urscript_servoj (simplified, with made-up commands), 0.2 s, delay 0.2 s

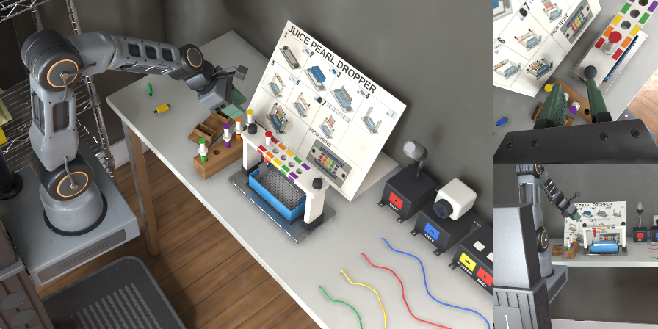R joints -3 3 123 128 -32 79, 506 -58 225, 53 -39 -75, -60 -80 0, 32. Torso joints 517. Base. Camera -122 -1059 1471, 34 52 -78, 84 -55 0
servoj([-0.0452, 0.0479, 2.1386, 2.2259, -0.5554, 1.3857])
rq_move(168)
set_torso([0.517])
set_base([0.000, 0.000, 0.0000])

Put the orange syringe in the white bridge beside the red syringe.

servoj([-0.1627, 0.1533, 2.2025, 1.9177, -0.4842, 1.7404])
set_base([0.000, 0.000, -0.0002])
